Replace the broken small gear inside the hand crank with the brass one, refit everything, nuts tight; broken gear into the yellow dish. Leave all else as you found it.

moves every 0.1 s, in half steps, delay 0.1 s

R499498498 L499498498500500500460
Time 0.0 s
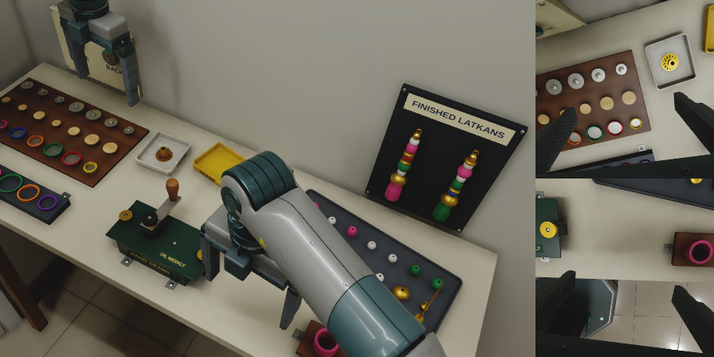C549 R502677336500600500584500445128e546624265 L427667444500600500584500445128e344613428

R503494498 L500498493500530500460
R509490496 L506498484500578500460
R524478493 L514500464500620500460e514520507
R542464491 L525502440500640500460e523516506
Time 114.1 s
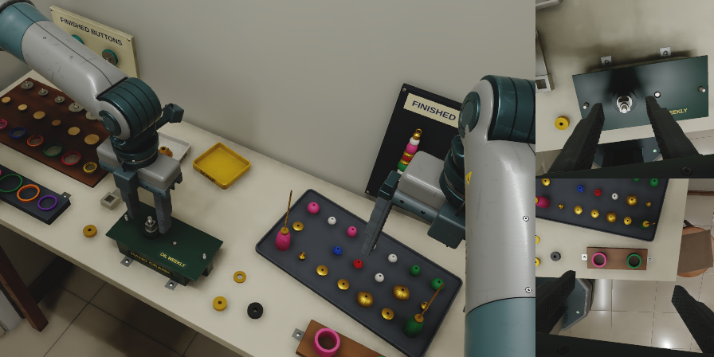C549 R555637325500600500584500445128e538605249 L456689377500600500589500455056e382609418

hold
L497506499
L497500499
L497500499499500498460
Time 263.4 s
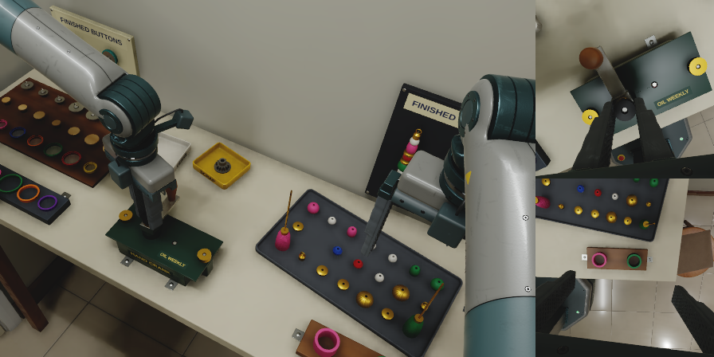C549 R555637325500600500584500445128e538605249 L456686377500600500571500429026e381594409

L499502498500650500500e506560534
L499502498500648500500
L499502498500648500500e507558529
L497502499500648500500
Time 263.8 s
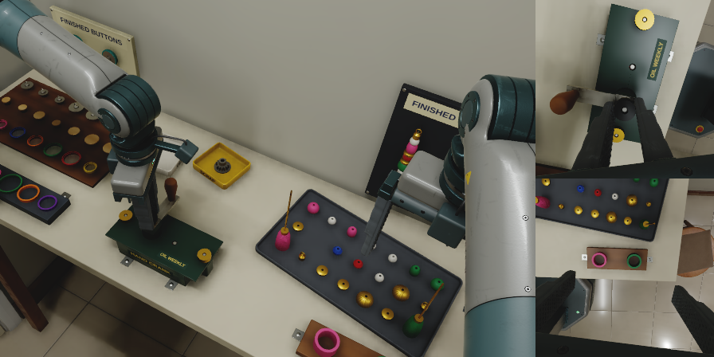C549 R555637325500600500584500445128e538605249 L456686377500600500490500400026e382604415

L497500499500650500500e507552522
L497500499500648500500
L497500499500648500500e508546516
L499500498500648500500
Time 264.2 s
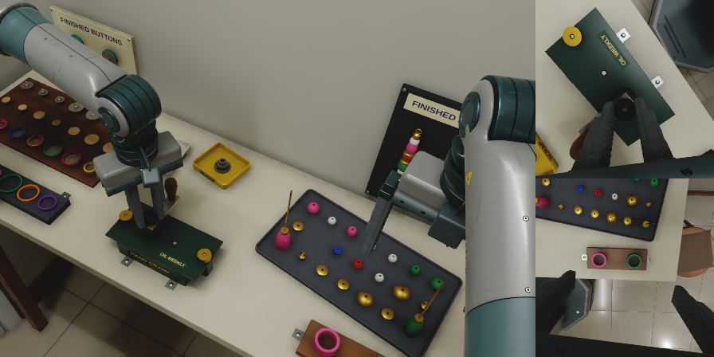C549 R555637325500600500584500445128e538605249 L456686377500600500411500454026e383613419

L499500498499648498500e510548515
L499500498499648498500
L499500498499648498500e508542512
L497500499499648498500
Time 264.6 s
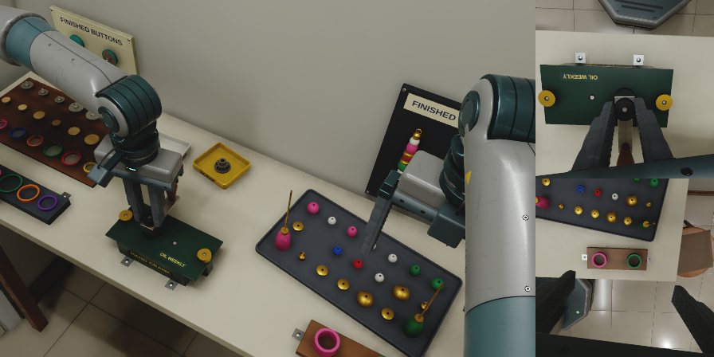C549 R554637325500600500584500445128e538605249 L456686378500600500408500539026e384620422

L497500499499648498500
L497500499499648498500e510542508
L497500499499640498500
L499500498500598500500
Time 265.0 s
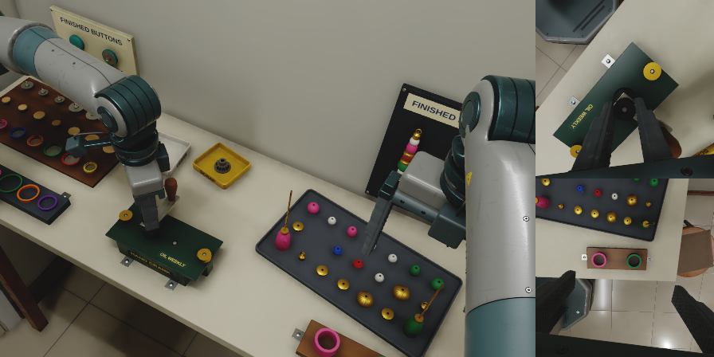C549 R555637325500600500584500445128e538605249 L456686378500600500472500596026e385627423

L499500498500552500500
hold
hold
hold
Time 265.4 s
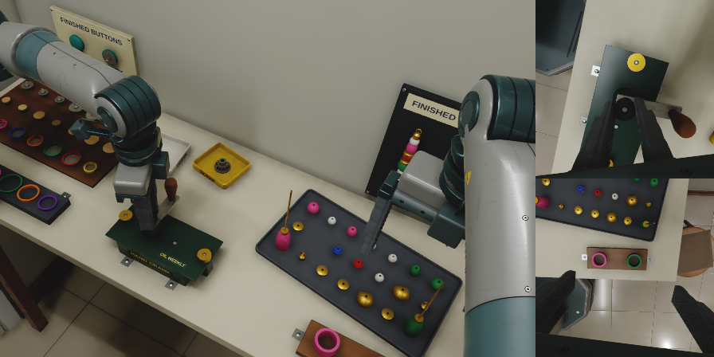C549 R554637325500600500584500445128e538605249 L456686378500600500504500600026e386630424

L497500499499454498510e496488498
L497498499499408498509
L497498499500372500500
L496496498500364500500e493464493
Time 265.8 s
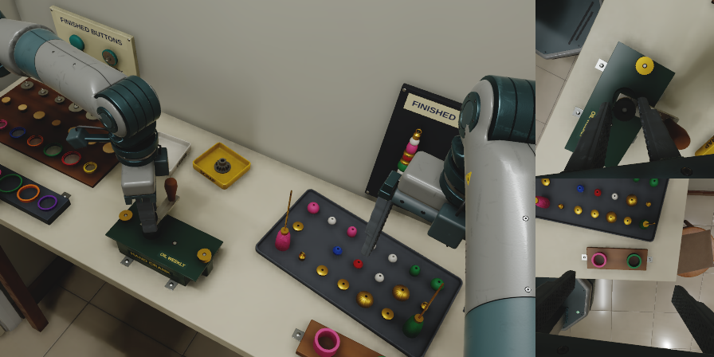C549 R555637325500600500584500445128e538605249 L456687378500600500473500596035e386629424

L497496499500364500500
L497498499500364500500
L497498499500364500500e494466492
L497498499500362500500
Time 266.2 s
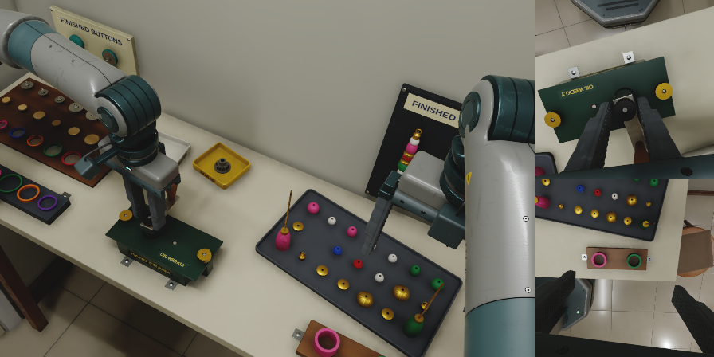C549 R555637325500600500584500445128e538605249 L456686377500600500417500555035e384623422

L497498499500362500500
L497498499500364500500e494462487
L497498499500364500500
L497498499500364500500
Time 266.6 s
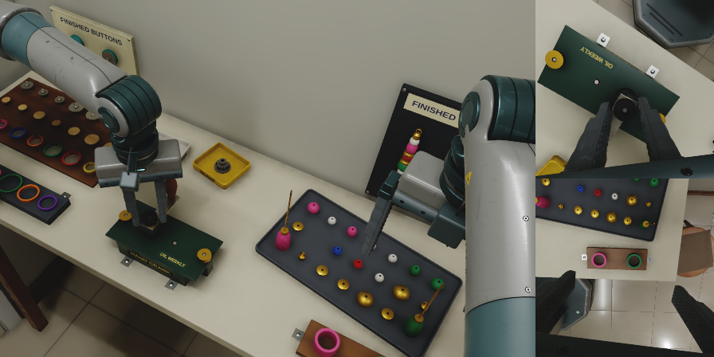C549 R555637325500600500584500445128e538605249 L456687377500600500406500467035e383616421

L497498499500364500500e496458483
L497498499500364500500
L497498499500364500500
L496498498500362500500e498454475
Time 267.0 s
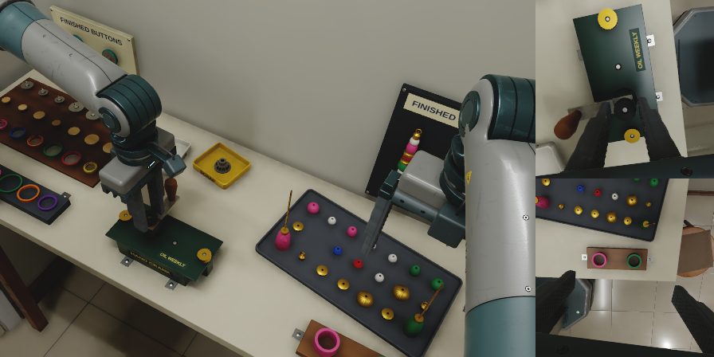C549 R555637325500600500584500445128e538605249 L456686378500600500459500409035e382609418

L497498499500364500500
L497498499500364500500
L497498499500364500500e500452468
L497498499500364500500
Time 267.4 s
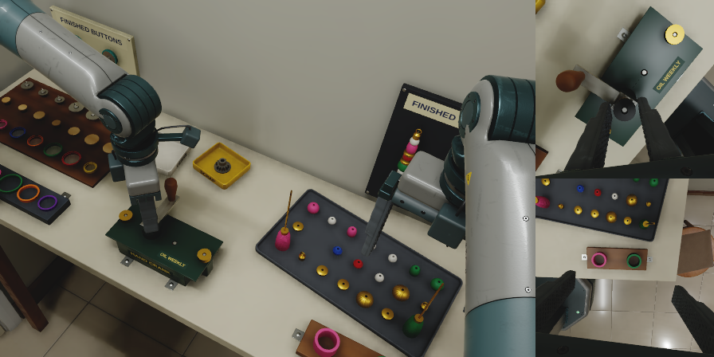C549 R555637325500600500584500445128e538605249 L456687377500600500529500404035e381601413

L497496499500364500500
L497498499500370500500e503450462
L497498499502408499500
L497498499502452499500
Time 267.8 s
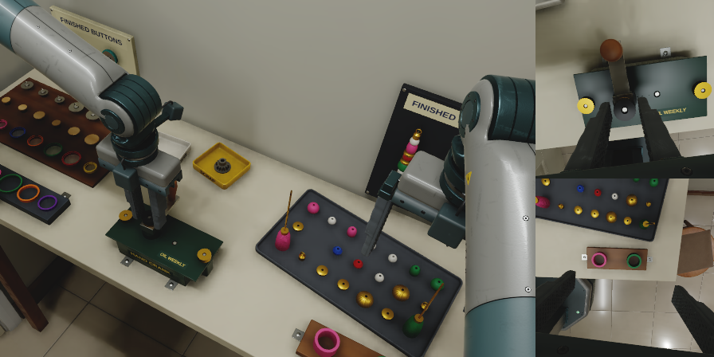C549 R555637325500600500584500445128e538605249 L456687377500600500593500463035e381592407

hold
hold
hold
L497498499500548500465
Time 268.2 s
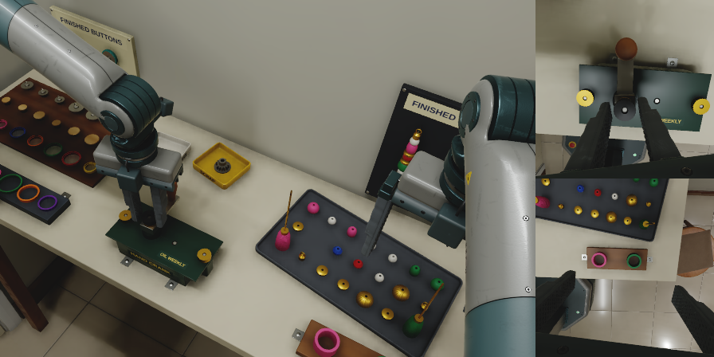C549 R555637325500600500584500445128e538605249 L456686377500600500597500475035e381588404

L499498498500596500500
L497500499500632500500e501560545
L497500499499642498500
L499500498499644498500e503558537
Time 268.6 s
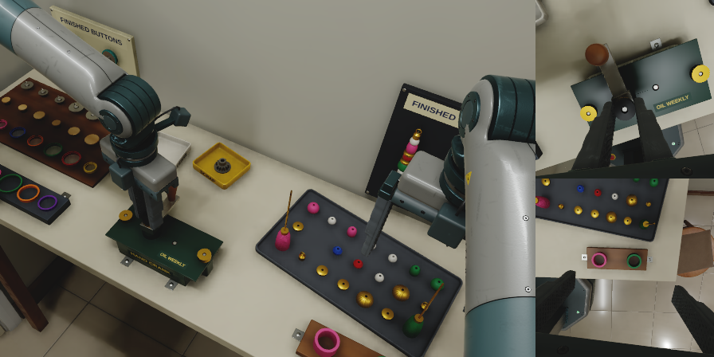C549 R555637325500600500584500445128e538605249 L456686377500600500571500429026e381594409

L499500498500644500500
L499500498500644500500e507554529
L499500498500644500500
L499500498500644500500
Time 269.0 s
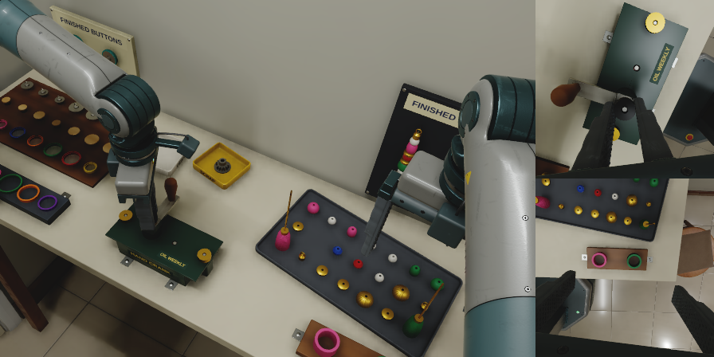C549 R555637325500600500584500445128e538605249 L456686377500600500492500400026e381603415

L499500498500644500500e510552522
L499500498500642500500
L499500498500642500500
L499500498500642500500e508548516
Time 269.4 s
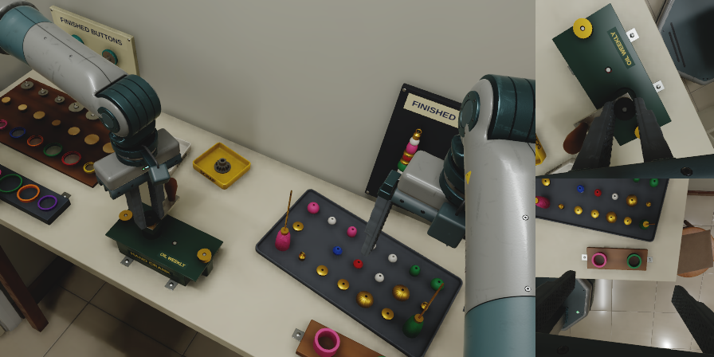C549 R555637325500600500584500445128e538605249 L456686378500600500420500440026e382612419

L498500497499644498500
L498500497499644498500e508542512
L498500497499644498500
L498500497500644500500
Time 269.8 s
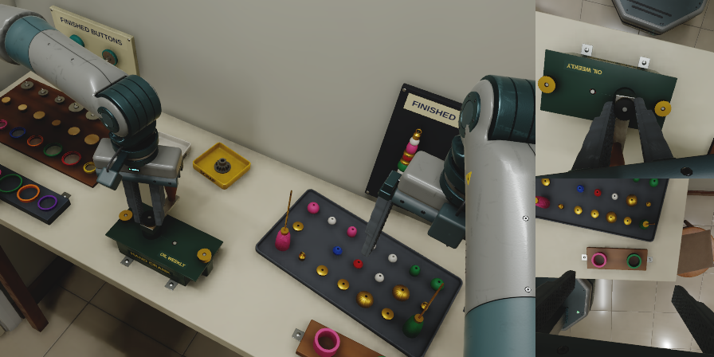C549 R555637325500600500584500445128e538605249 L456686378500600500402500521026e384619422

L498500497500644500500e510542510
L498500497499644498500
L496500498499642498500e507536507
L496500498499642498500
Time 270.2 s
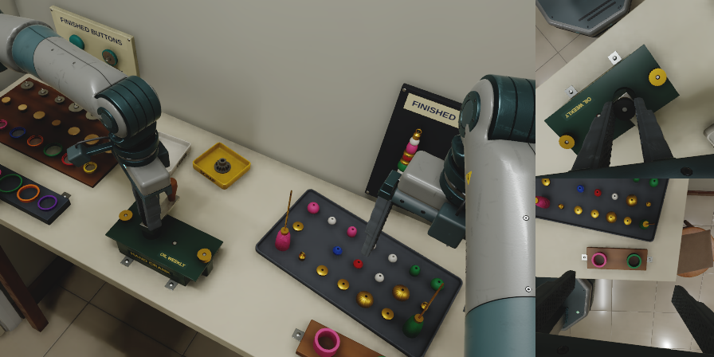C549 R555637325500600500584500445128e538605249 L456686378500600500452500588026e385626423

L496500498500636500500
L496500498498596501500
L496500498498550501500
hold
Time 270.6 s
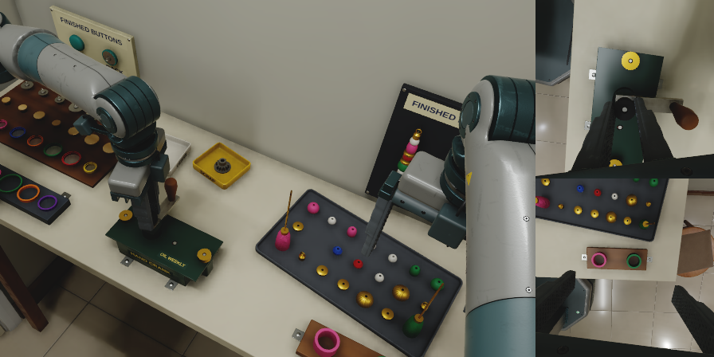C549 R555637325500600500584500445128e538605249 L457687377500600500521500598026e387632424

hold
hold
L496500498500452500510e497490499
L496500498499406498509
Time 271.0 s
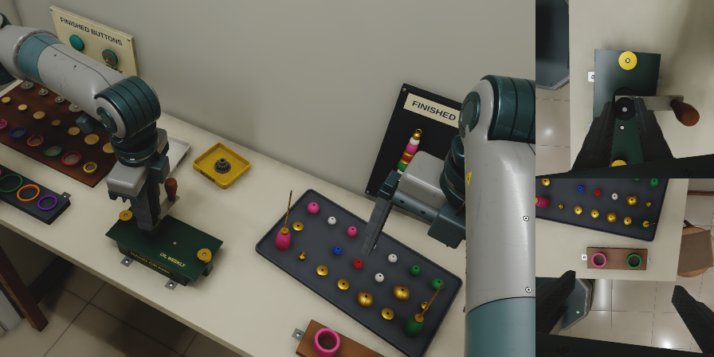C549 R555637325500600500584500445128e538605249 L456687377500600500524500597029e387632424

L497498499499368498500e492468496
L497498499497360499500
L498496501498356501500e493462493
L497498499500356500500
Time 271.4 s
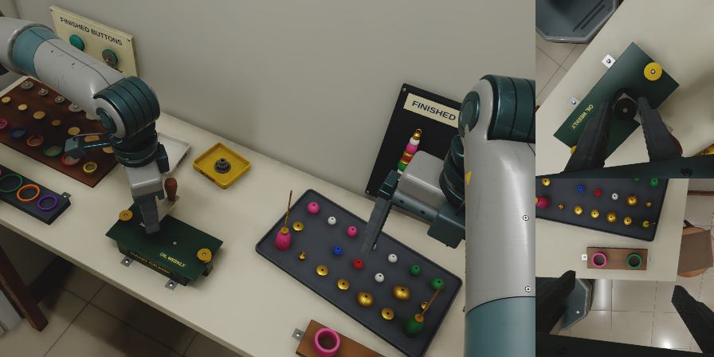C549 R555637325500600500584500445128e538605249 L456687377500600500452500588035e385628424

L497498499500356500500
L496498498500358500500e493462490
L497498499500358500500
L498496501500356500500
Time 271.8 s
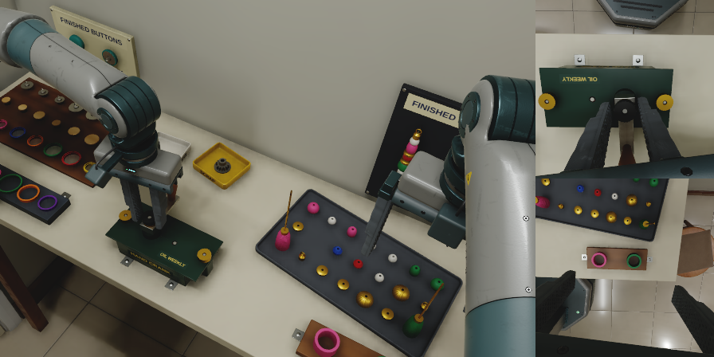C549 R555637325500600500584500445128e538605249 L456687377500600500402500521035e384622422

L497498499500356500500e495460486
L497498499500356500500
L497498499500358500500e495454482
L497498499500358500500
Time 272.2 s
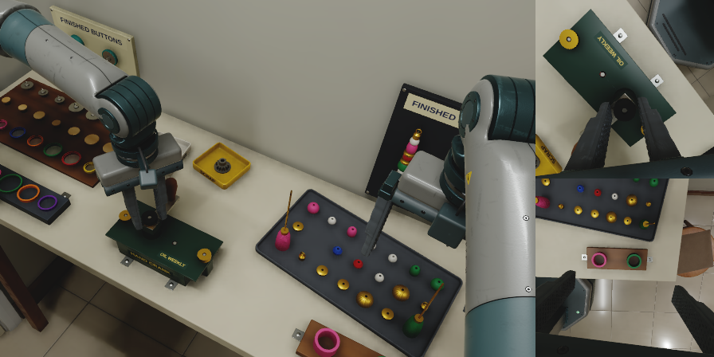C549 R555637325500600500584500445128e538605249 L456687377500600500414500448035e383614420

L497498499500358500500e495454479
L497498499500356500500
L497498499500356500500e498452475
L499498498500356500500
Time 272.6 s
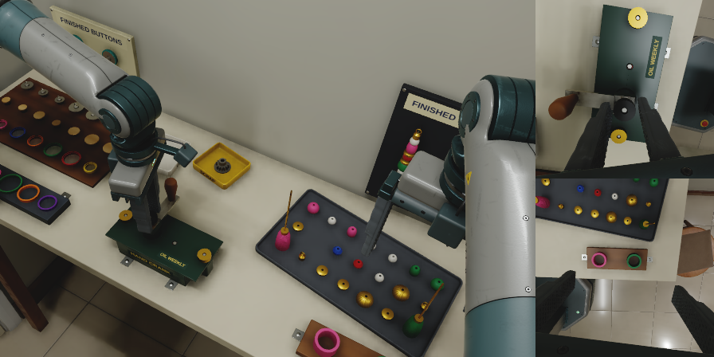C549 R555637325500600500584500445128e538605249 L456687377500600500494500400035e382606416

L499498498500358500500e500448468
L497498499500358500500
L497496499500358500500e500446461
L497498499500356500500
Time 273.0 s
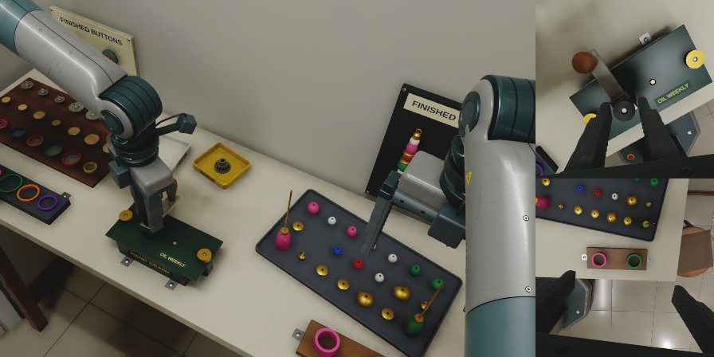C549 R555637325500600500584500445128e538605249 L456687377500600500571500430035e382597411

L497498499500356500500e505446453
L497498499502364499500
L497496499502406499500
L497498499499452498500
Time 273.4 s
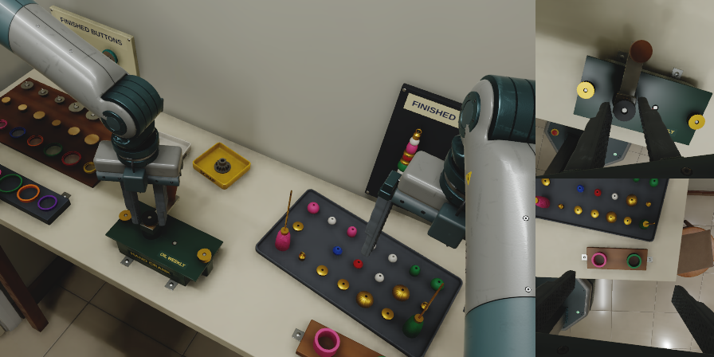C549 R555637325500600500584500445128e538605249 L456687377500600500600500506035e382587403

L497498499499486498500
hold
hold
L496498498500548500465e502520518
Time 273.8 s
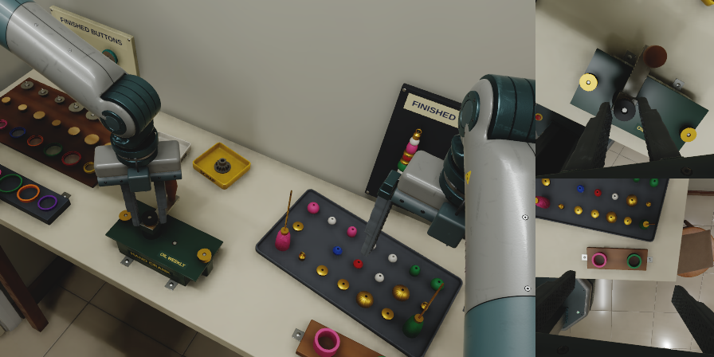C549 R555637325500600500584500445128e538605249 L456687377500600500598500518035e382585401

L497498499500594500500
L497500499500630500500
L498500501500640500500e501560548
L498500501500642500500
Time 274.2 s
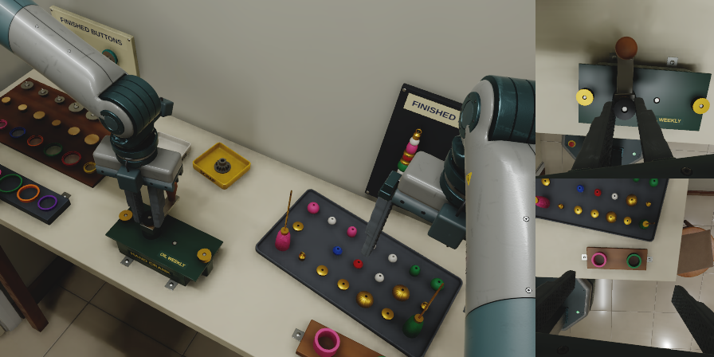C549 R555637325500600500584500445128e538605249 L456687377500600500594500466026e381590406

L498500501500642500500e504556538
L498500501500642500500
L500500500502642499500e505556533
L500500500502642499500
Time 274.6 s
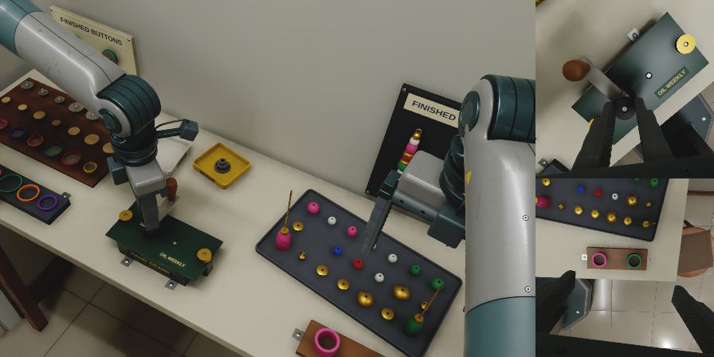C549 R555637325500600500584500445128e538605249 L456687377500600500536500407026e381599413

L500500500502642499500e507552524
L499500498500642500500
L499500498499644498500e509548520
L501500497499644498500
